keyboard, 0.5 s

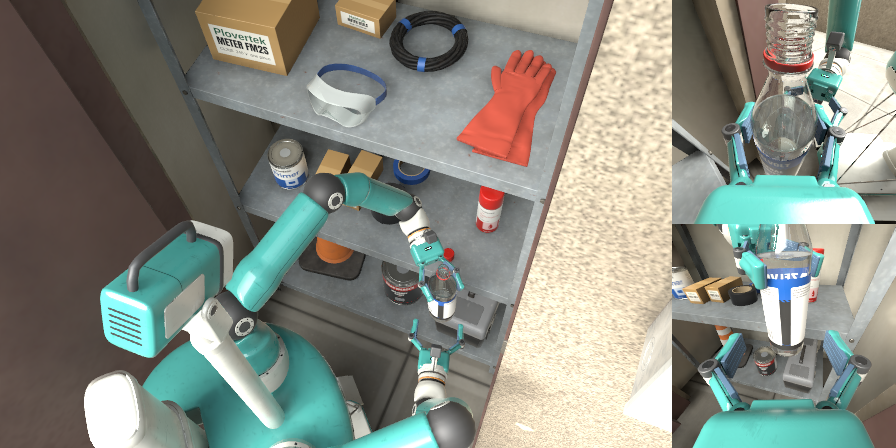R 74 1551 607, 17 12 98, 98 0 -18, 96. L 94 1487 663, 33 24 -91, -94 0 -34, 67. Camera 2299, -10 86 50, 99 12 0

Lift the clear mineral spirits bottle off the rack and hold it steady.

R> d8 r1 w33 L> x4
